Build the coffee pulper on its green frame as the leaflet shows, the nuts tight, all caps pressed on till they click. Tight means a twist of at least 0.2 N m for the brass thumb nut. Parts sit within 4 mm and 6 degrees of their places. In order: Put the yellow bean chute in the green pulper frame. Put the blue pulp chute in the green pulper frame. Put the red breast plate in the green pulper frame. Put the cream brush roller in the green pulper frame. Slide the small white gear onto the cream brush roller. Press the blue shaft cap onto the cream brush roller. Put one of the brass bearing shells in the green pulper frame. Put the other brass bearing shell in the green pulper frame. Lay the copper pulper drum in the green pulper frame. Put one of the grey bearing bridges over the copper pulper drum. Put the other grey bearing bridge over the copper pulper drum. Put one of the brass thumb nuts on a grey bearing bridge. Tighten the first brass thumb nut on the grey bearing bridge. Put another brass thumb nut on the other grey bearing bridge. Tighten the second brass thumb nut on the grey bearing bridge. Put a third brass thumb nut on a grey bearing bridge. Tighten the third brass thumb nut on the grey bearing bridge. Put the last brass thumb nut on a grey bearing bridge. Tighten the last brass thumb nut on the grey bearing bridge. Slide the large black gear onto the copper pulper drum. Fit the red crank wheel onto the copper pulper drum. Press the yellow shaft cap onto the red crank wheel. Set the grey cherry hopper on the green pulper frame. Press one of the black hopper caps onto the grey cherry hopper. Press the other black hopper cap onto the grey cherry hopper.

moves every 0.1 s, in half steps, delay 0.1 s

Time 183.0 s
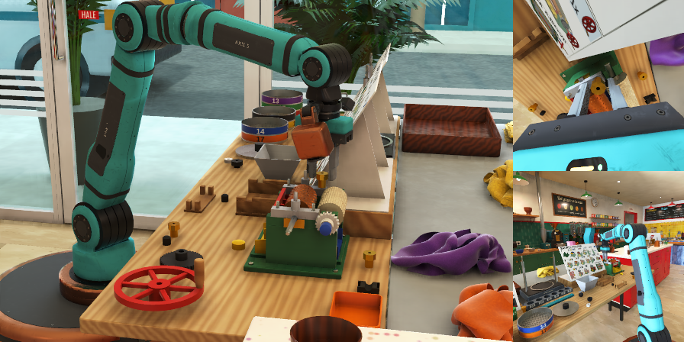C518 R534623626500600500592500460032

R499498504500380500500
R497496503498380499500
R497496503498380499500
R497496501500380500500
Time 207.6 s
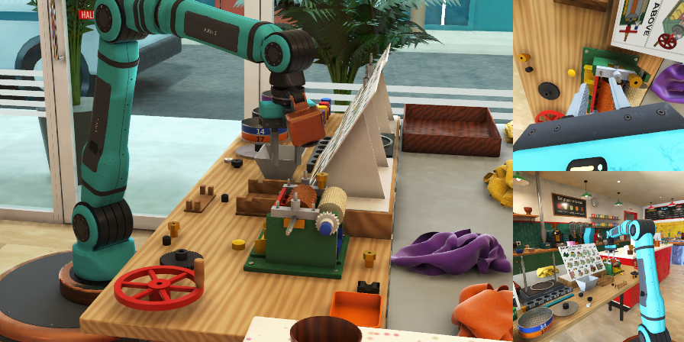C518 R514617628500600500597500525037

R421524510499422502500
R417526511499424502503
R412528511500424500500
R410528513500424500500
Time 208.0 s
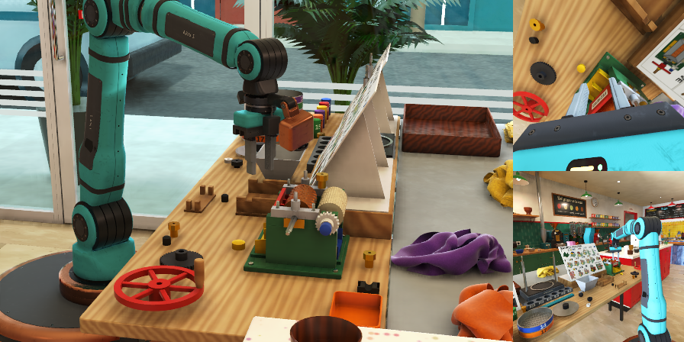C518 R500622630500600500573500568040

R410528511500422500500
R415530510499422502500
R421528510500422500500
R427526512500424500500
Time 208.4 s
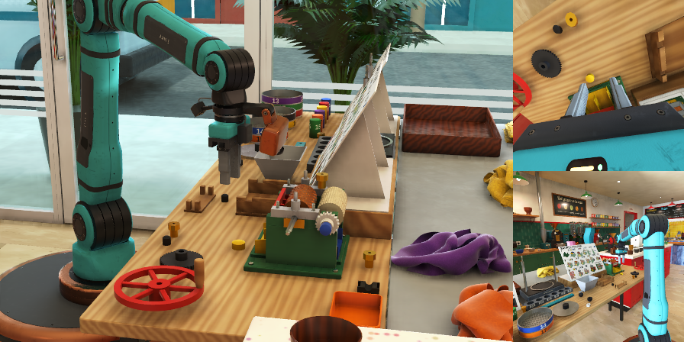C518 R484627631500600500532500595040

R429524511500424500500
R434524508499424502500
R439524507499424502500
R441526508499430502500
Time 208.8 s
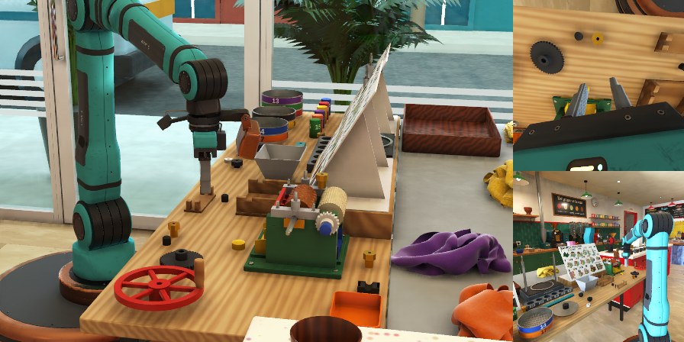C518 R471633633501600500484501599040

R432532509500444500500
R427540510500460500500
R441542508500472500500
R465536505499476502500
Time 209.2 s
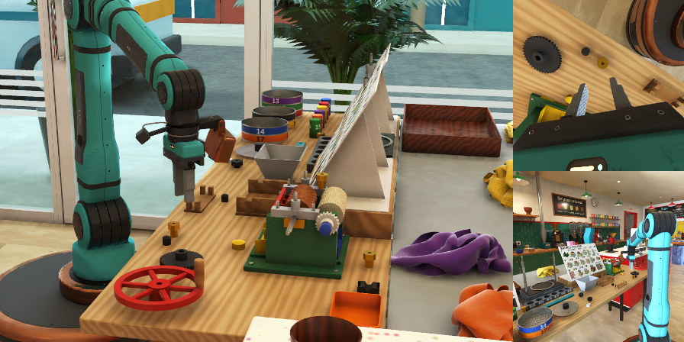C518 R459639634501600500449501586040

R486522504499484502500
hold
hold
hold
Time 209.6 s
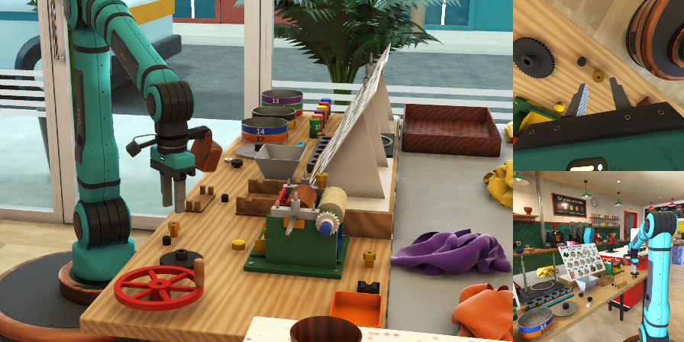C518 R455644635500600500439500579040

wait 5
R497514501501500498500
R498530499
R498542499
R499544502
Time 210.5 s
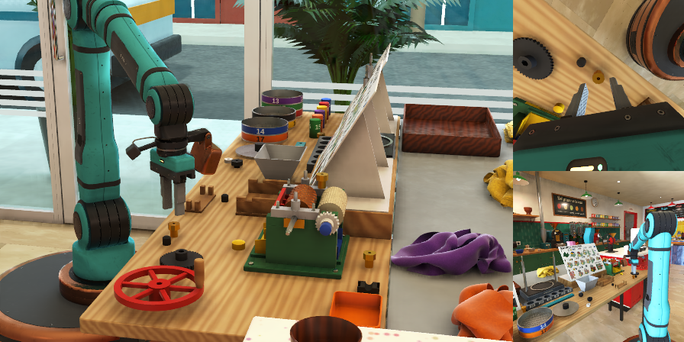C518 R455647635500600500439500580040

R499538502
R499528502
R497516501
hold
